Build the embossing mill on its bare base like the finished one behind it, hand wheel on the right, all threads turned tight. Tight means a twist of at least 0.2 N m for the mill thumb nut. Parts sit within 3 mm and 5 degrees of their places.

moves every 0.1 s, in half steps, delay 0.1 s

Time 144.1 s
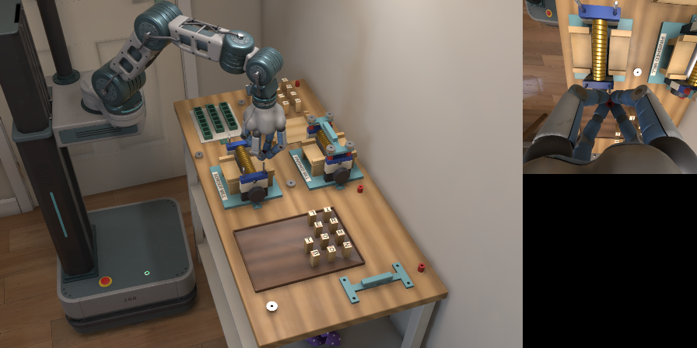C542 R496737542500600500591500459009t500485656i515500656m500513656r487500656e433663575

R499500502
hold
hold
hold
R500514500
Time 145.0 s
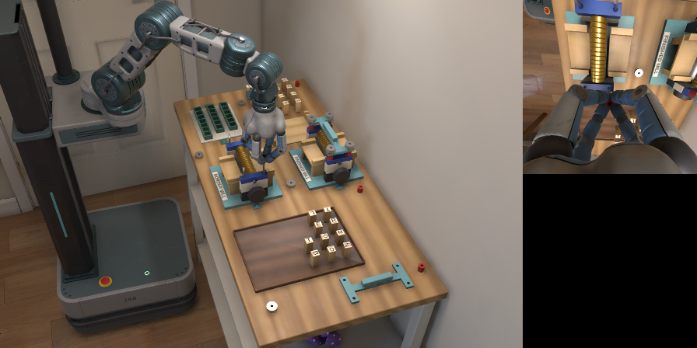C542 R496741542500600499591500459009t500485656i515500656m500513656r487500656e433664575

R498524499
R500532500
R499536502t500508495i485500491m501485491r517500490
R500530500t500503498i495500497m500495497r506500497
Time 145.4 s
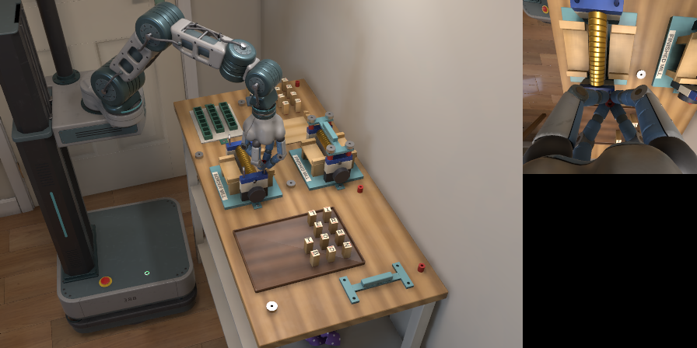C542 R496747542500600499591500459009t500485656i515500656m500513656r487500656e434664575

R500520500t500499500i501500500m500501500r499500500
Rt500497500i503500500m500503500r497500500
hold
R500500500
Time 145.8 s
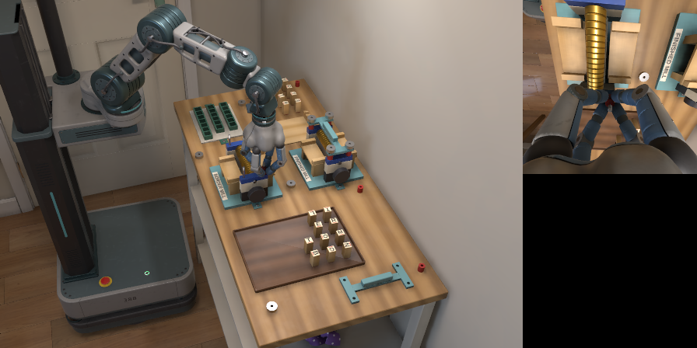C542 R496751542500600499591500459013t500483656i517500656m500516657r484500657e435665574

Ri501500500m500503500r497500500
Rt500499501i502500500m500504500r496500500
Rt500498502i503500501m500504501r496500501
Rt500498502
Rt500498501
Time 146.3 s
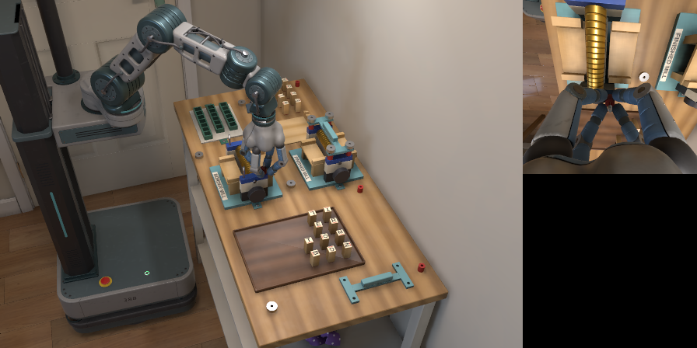C542 R496751542500600499591499459021t500480657i520500657m500520657r480500657e434665574

hold
Rr499500500
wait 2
R500472500
R501444507500502500500t500494500i507500500m500507500r494500500
R508434540496508494500t500493500r493500500
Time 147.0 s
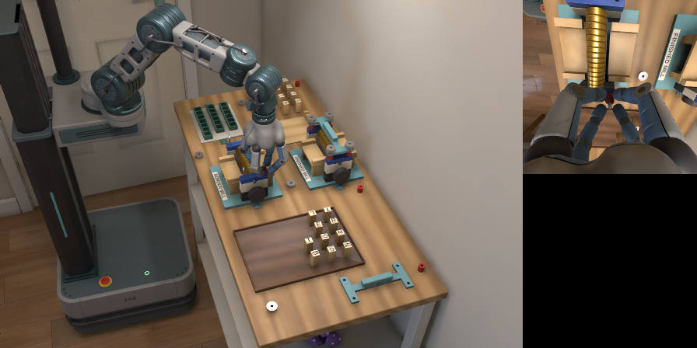C542 R496750542500600499591499459023t500479658i521500657m500521657r479500657e434665574

R514446579493516486500i506500500m500506500e462462547
R520472611492522477500
R523498626493526474500
R525516633497528471500
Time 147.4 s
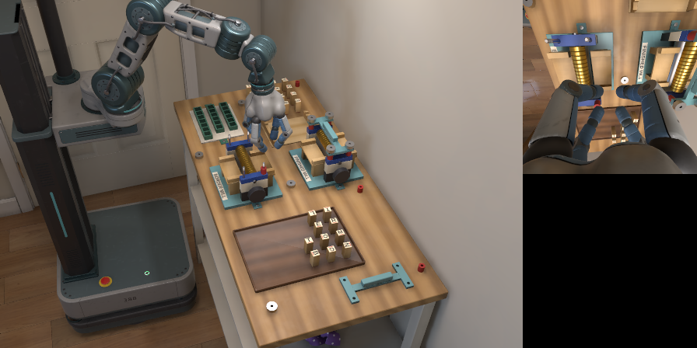C542 R500739559512599493585487449037t500472658i528500657m500528657r472500657e427658583

R526520635499526470500
R524520634499526470500
R524520634499524470500
R526520635499524470500
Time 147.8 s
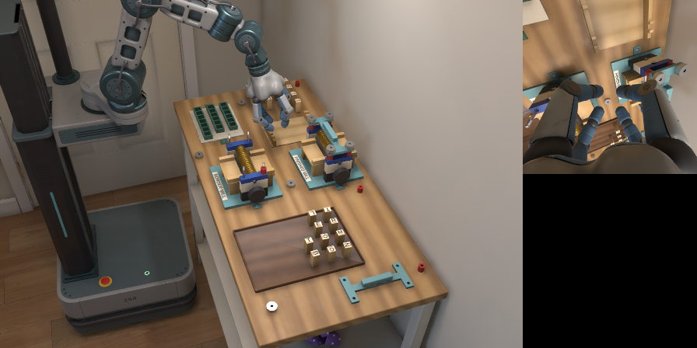C542 R506743586531594487569469434037t500472658i528500657m500528657r472500657e421653596

R524520634499526470500
R524520634499526470500e527506571
R526522635497526469500e538514584
R525520633497526469500
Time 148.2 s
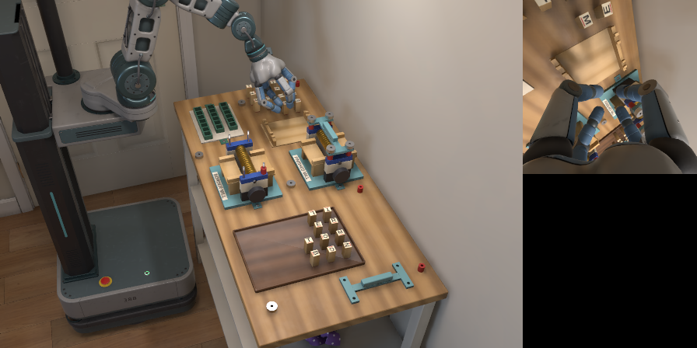C542 R512747611545587480550457425037t500472658i528500657m500528657r472500657e424652609

R526520635497526469500
R527520636497526469500
R527522636497526469500
R526522635497526469500
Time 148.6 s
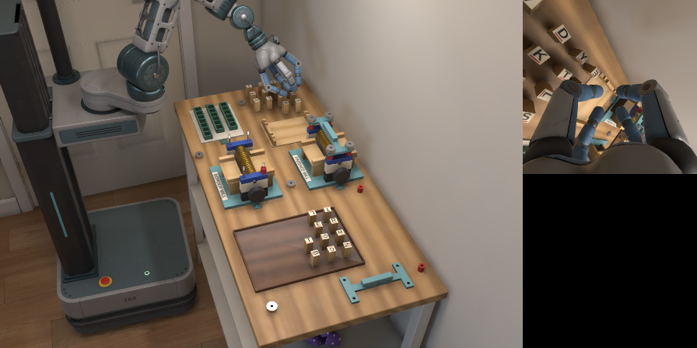C542 R519751641560573467521446419037t500472658i528500657m500528657r472500657e434657633

R526522635497524469500
R524522628499524470500
R524520617499522470500
R519518594501516475500
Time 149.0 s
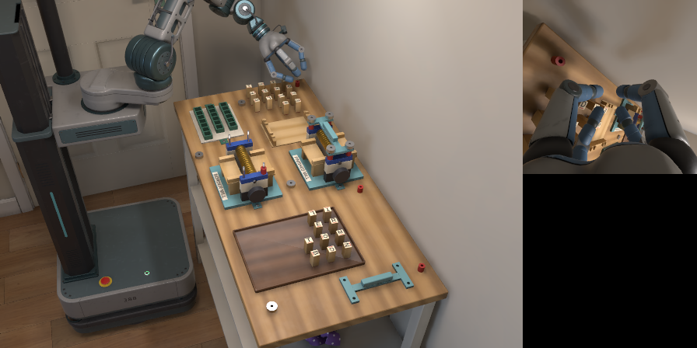C542 R525755668567559455495443418037t500472658i528500657m500528657r472500657e442671664

R514516568501508481500
R509512538501504487500
R505510519500502494500
R503506510
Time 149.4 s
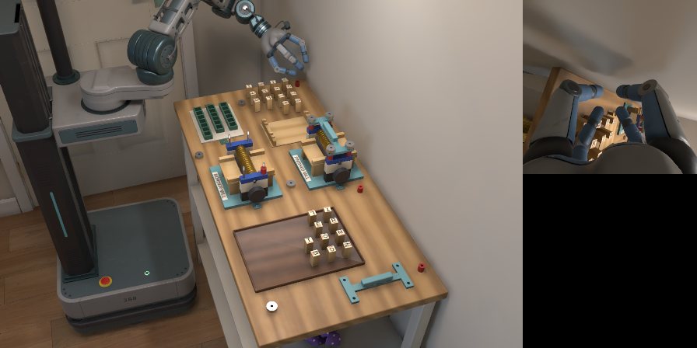C542 R528757681571551451483445418037t500472658i528500657m500528657r472500657e444684682

R502502501501500498500
hold
hold
hold
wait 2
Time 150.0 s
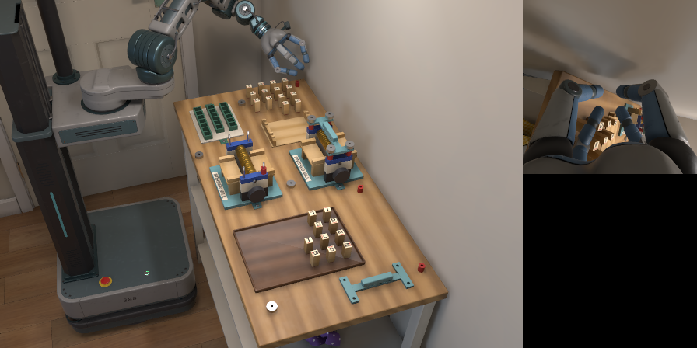C542 R528758681571550451482445418037t500472658i528500657m500528657r472500657e444685683

R500514500
R497528501
R497538501
R499538502
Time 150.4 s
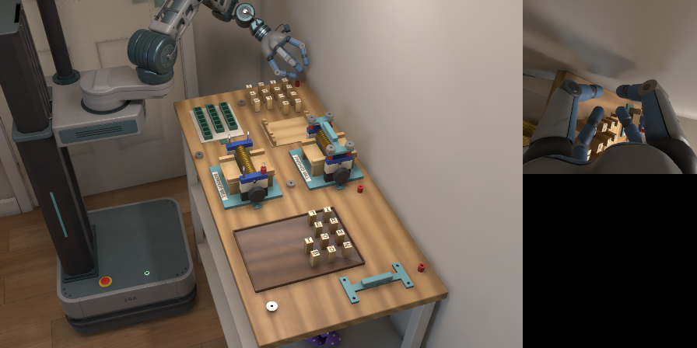C542 R528762681571550451482445418037t500472658i528500657m500528657r472500657e444687684

R500538500
R500536500t500506500i495500500m500495500r506500500
R500530500t500512500i489500500m500489500r512500500
R500522500t500512500i489500500m500489500r512500500
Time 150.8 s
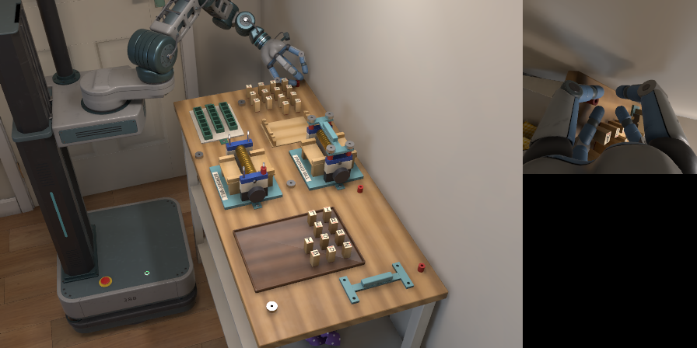C542 R528769682571550451482445418032t500475658i526500657m500526657r474500657e445692686

R500512500t500502499i497500499m500497499r503500499
Rt500503497i496500497m500495497r506500496
Rt500506496i492500495m500492495r511500494
Rt500507497
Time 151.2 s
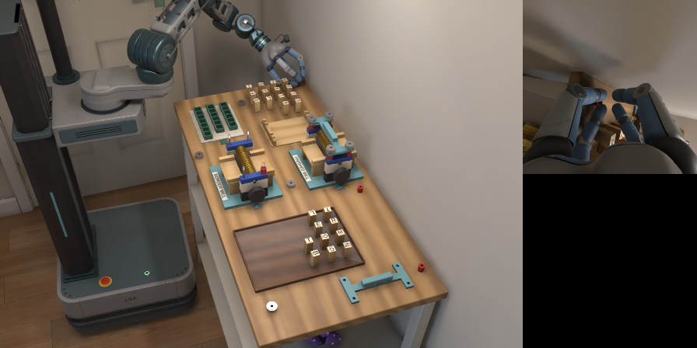C542 R528771682571550451482445418017t500481657i517500655m500517656r480500657e446693687

Rr511500495
Rt500504498i499500500m500499500r509500496
Rt500495501i507500502m500507502r500500499
R498502499t500487503i514500504m500514504r490500502
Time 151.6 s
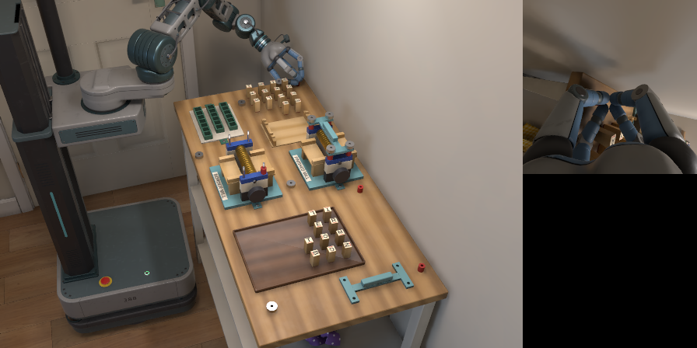C542 R528771682571550451482445418007t500486654i512500653m500512653r484500655e446693687

Rt500485503i516500504m500516504r488500502
Rt500484504r489500502
Rt500484504r494500501
Rt500485504r498500500
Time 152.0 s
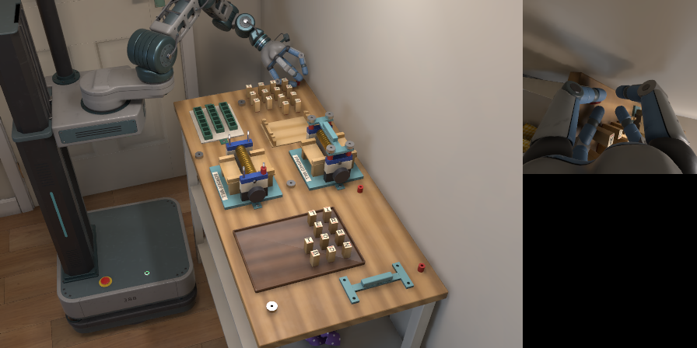C542 R528770682572550451482446418031t500477655i528500657m500528657r472500657e446693687

Rt500488503
Rt500500501
Rt500505499
Rt500506499
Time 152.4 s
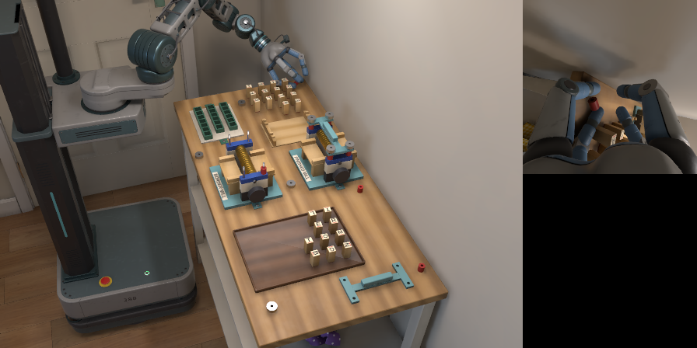C542 R528771682571550451482445418044t500466659i529500657m500529657r471500657e446693687

hold
R500500500
R500500500499500502500t500501500
R497502501498494506500
R495502502494488510500
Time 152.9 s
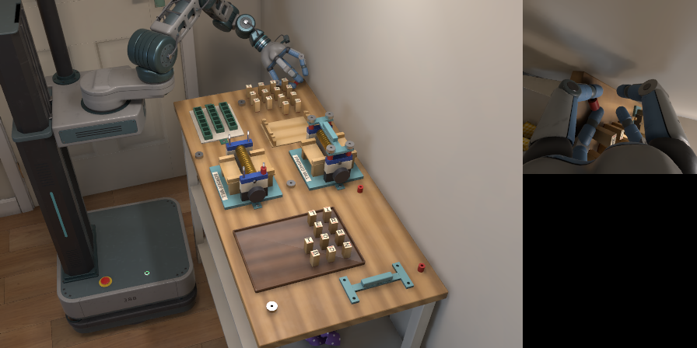C542 R528771682571551451483445418039t500471658i529500657m500529657r471500657e446693687

R495502502494486510500
R497500503496488509500
R497500501498494506500
R498500499499498504500t500505500i495500500m500495500r504500500
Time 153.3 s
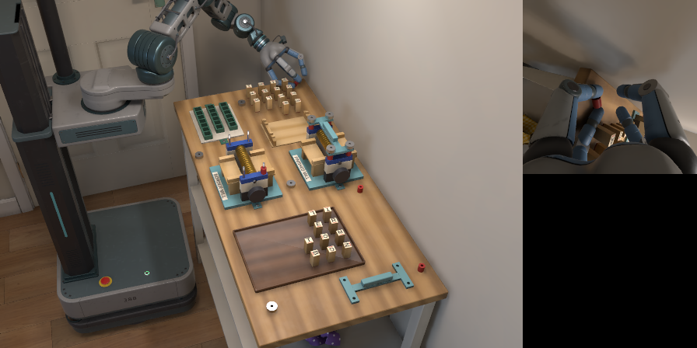C542 R527772682571554455494441419039t500471658i529500657m500529657r471500657e445690685

R500504500
Rt500505500i495500500m500495500r504500500
Rt500505500i495500500m500495500r505500500
Rt500501500i498500500m500498500r501500500
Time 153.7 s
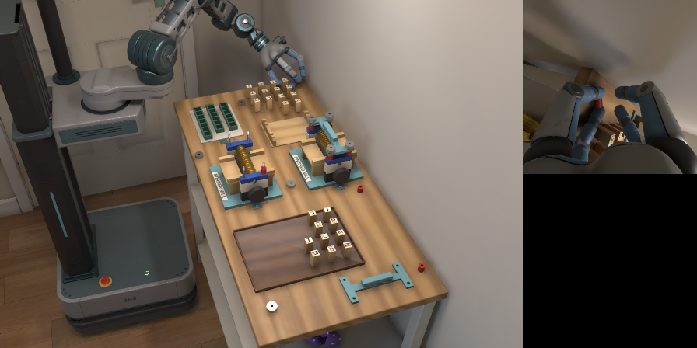C542 R527772682571555455495441420029t500476658i524500657m500524658r475500657e445690684

Rt500503498i496500498m500496498r505500498
Rt500506497i493500496m500492496r510500495
Rt500508496i490500495m500490495r512500494
hold
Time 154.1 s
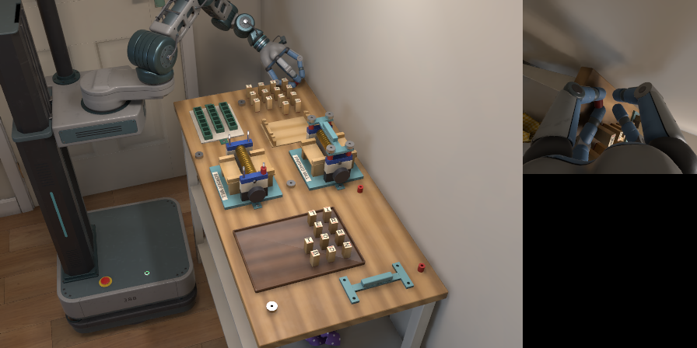C542 R527772682571555455495441420023t500478657i520500656m500519656r476500657e445690684

Ri496500498
hold
hold
R500478500
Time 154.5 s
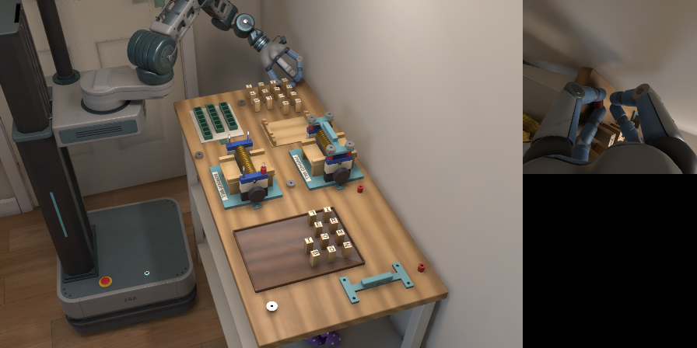C542 R527772682571555455495441420015t500479656i513500652m500513653r477500657e445690684

R500456500
R498436499e489466478
R498432495
R491440473502498505500
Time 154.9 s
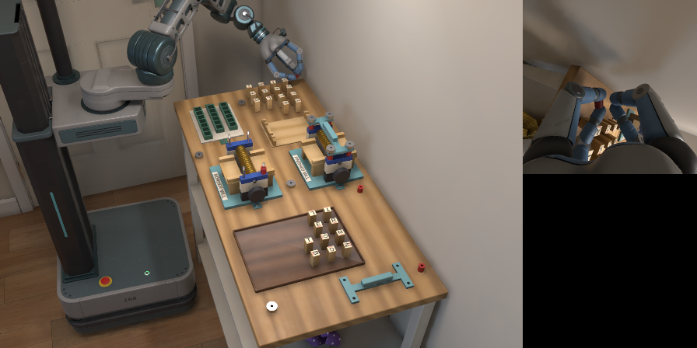C542 R526763682571555456495441420015t500479656i513500652m500512653r477500657e444685682

R480456449503494514500
R467476416506490522500
R457492392508488529500
R450500377509488532500
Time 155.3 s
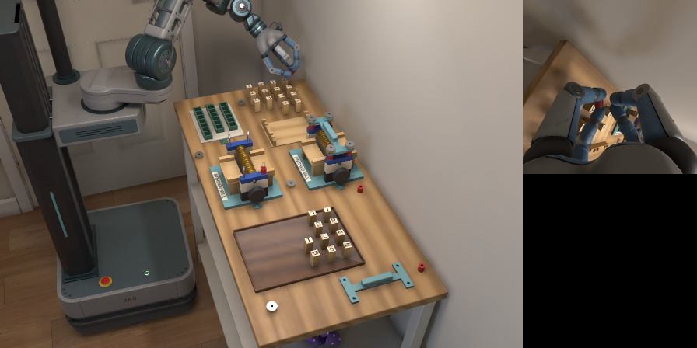C542 R521755670567563461506443418015t500479656i513500652m500512653r477500657e440672668

R448502376508486533500
R448504376508486533500
R448506376508486533500
R449512374511486532500
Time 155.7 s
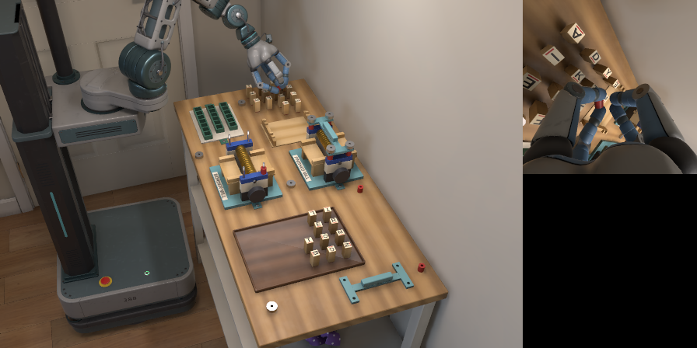C542 R510756645555579471526452416015t500479656i513500652m500512653r477500657e434658639

R449516374512484530500
R450518377513482531500
R449520379513482531500
R454524384513484527500
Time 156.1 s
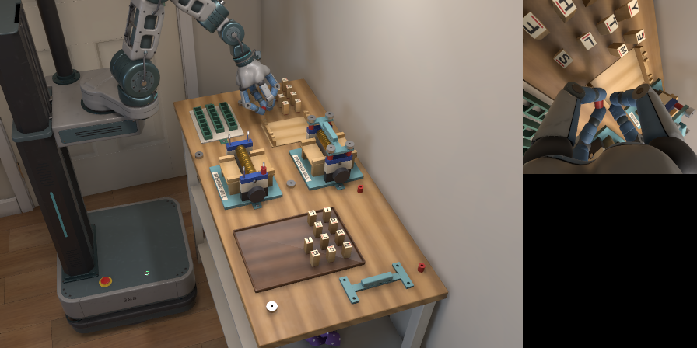C542 R499760620539591484545466417015t500479656i513500652m500512653r477500657e425652615

R460526396512484524500
R468524418510488519500
R477522444507492514500
R487522469505496509500
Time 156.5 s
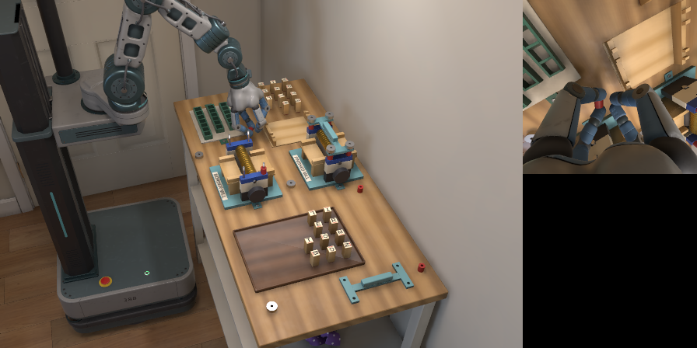C542 R490765601526596495557480420015t500479656i513500652m500512653r477500657e421652600

R494518487
R499510497500500500500
R500504500
hold
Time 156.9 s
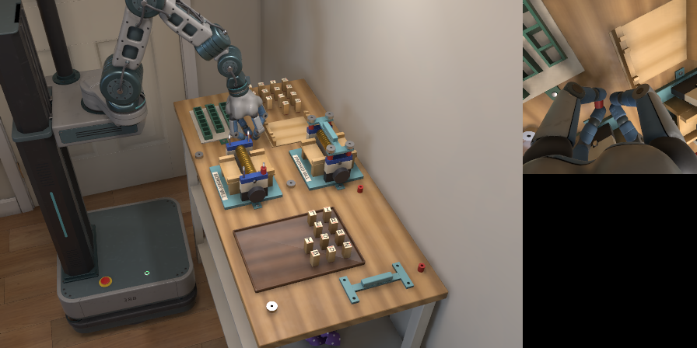C542 R489768599524597497559483421015t500479656i513500652m500512653r477500657e422653597

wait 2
Rt500505498r511501495
Rr511501495
Rr511501495
Rr511501495
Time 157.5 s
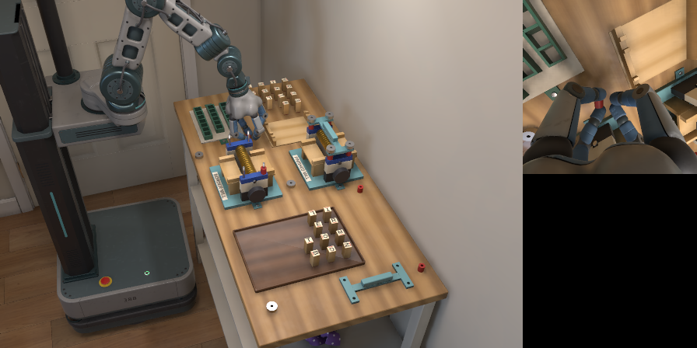C542 R489768599524597497559483421015t500478657i513500652m500512653r477500656e422653598

Rr511501496
Rr511501496
R500508500r511501495
R500524500r511501495
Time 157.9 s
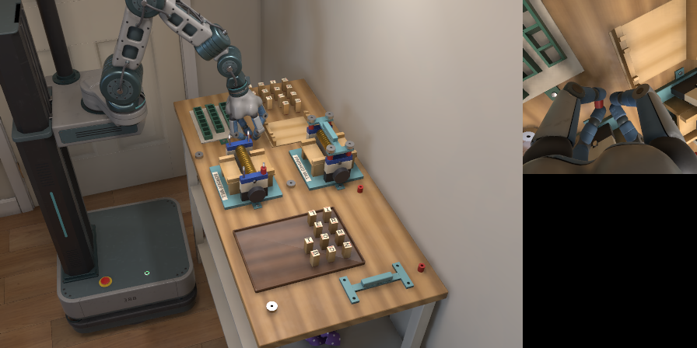C542 R489768599524597497558483421015t500478657i513500652m500512653r477500657e422653598

R500534500r511501495
R500530500r511501495
R499516502t500503499r505501498e508510497
R499506502t500501500r499500500
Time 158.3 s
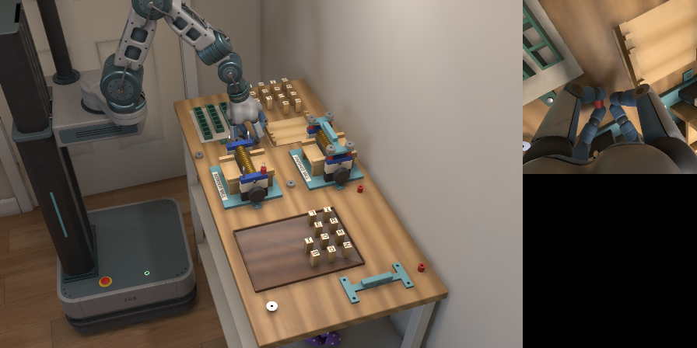C542 R489773599524597497558483421015t500478657i513500652m500512653r477500657e427655598

Rt500498500i502500500m500502500r498500500
Rt500496500i505500501m500505501r497500500
Rt500493500i510500502m500511502r494500500
Rt500492500i512500503m500513503r492500500
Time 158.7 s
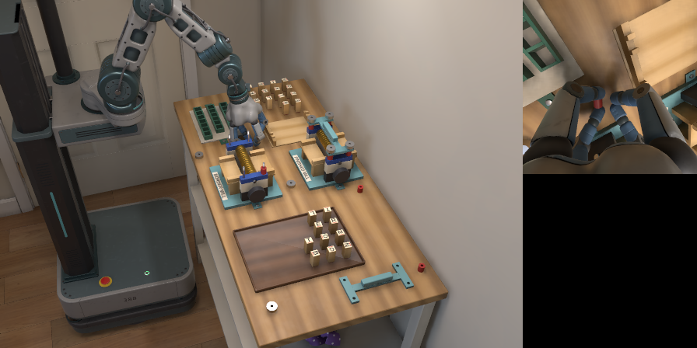C542 R489774599524597497558483421020t500475657i515500653m500514653r474500657e426656597

Rt500493500i511500503m500511503r492500500
Rt500494501i508500503m500508503r493500501
Rt500496501i505500502m500505502
Rt500499500i501500500m500501500r499500500
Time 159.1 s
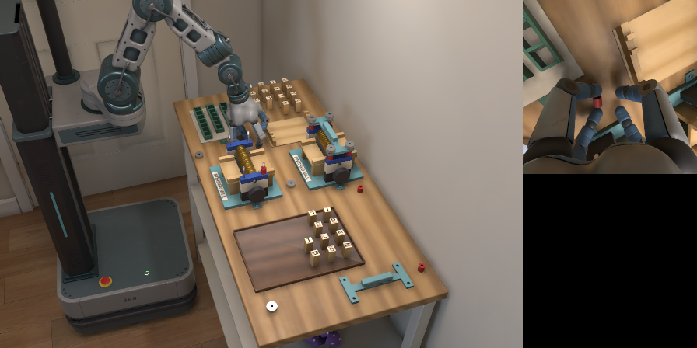C542 R489774599524597497558483421040t500468657i527500656m500527656r467500657e426656597

Rt500503499i495500498m500495498r506500499
R500500500t500507498i490500496m500490496r511500497
Rt500507498i490500497m500490497r511500497
Rt500505499i494500498
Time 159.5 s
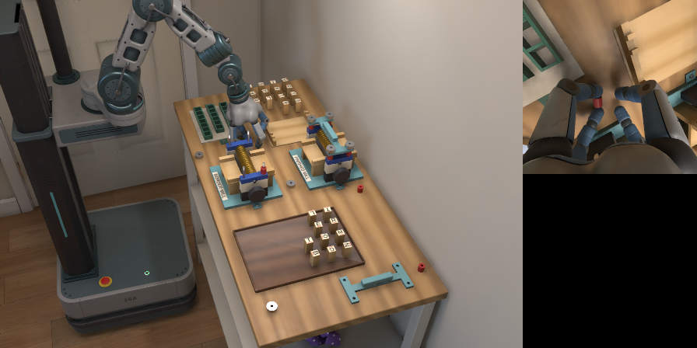C542 R489774599524597497559483421035t500471656i524500655m500525655r472500656e426656597

Rt500496502i510500503m500510503r494500503
Rt500494503i512500504m500512504r491500504
Rt500494502r491500503
Rt500498500r497500501
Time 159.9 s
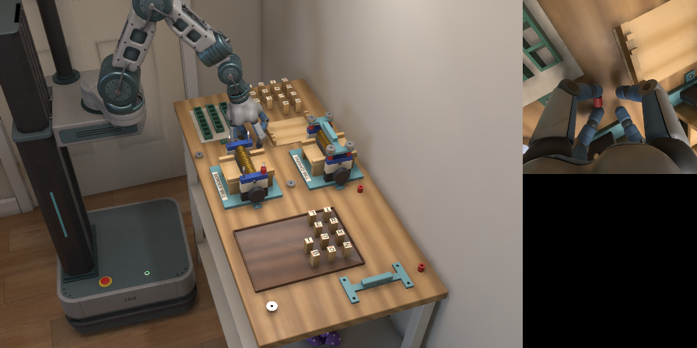C542 R489774599524597497558483421039t500470657i528500657m500528657r470500657e426656597

Rt500499500
R500496500
R498474499
R499450497499494502500i501500500m500501500r499500500
R496434494493462506500
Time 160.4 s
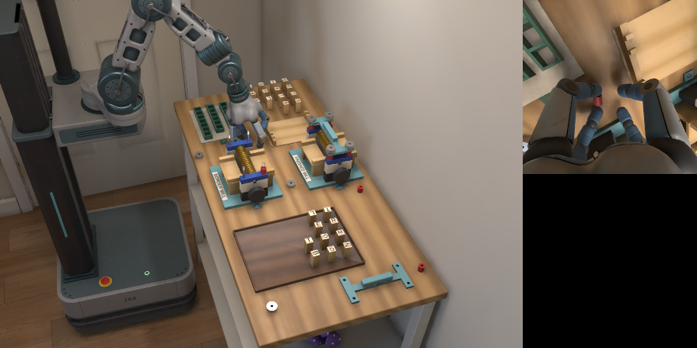C542 R489772599524597497559483421043t500468657i531500657m500531657r469500658e425655597

R495430491487428512500
R493428491483406515500
R494432489483398517500
R494452489484396517500
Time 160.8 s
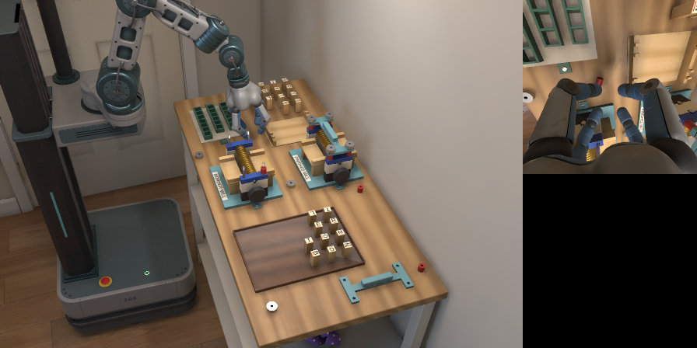C542 R487758597519598499587483454044t500468657i532500657m500532657r468500658e417652595

R494478489488396519500
R494520489491400516500
R494554489494408515500
R493566491497426512500
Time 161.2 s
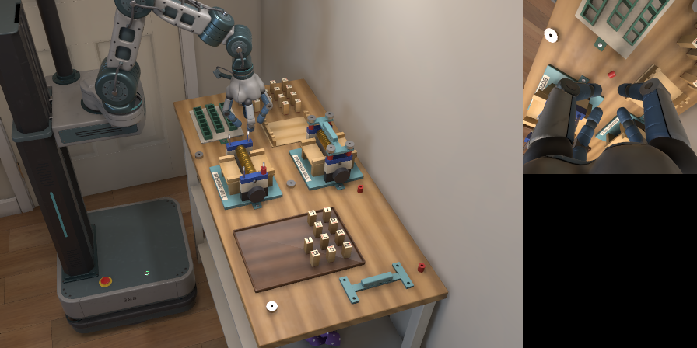C542 R486753595507600499596493526044t500468657i532500657m500532657r468500658e418652594

R496560494499446508500
R497544497500464504500
R497526497499478502500
R498512499499490502500
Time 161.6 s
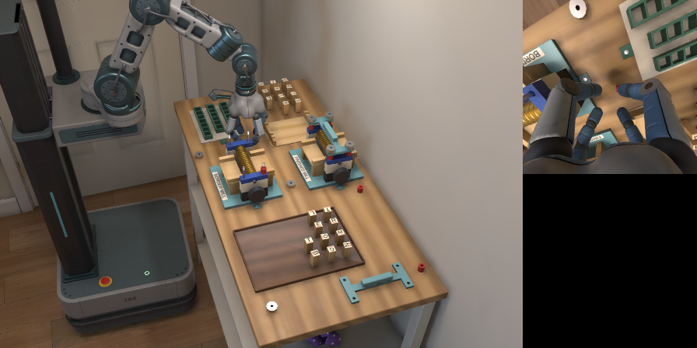C542 R484764594501600500579499562044t500468657i532500657m500532657r468500658e426656593

hold
hold
hold
hold
hold
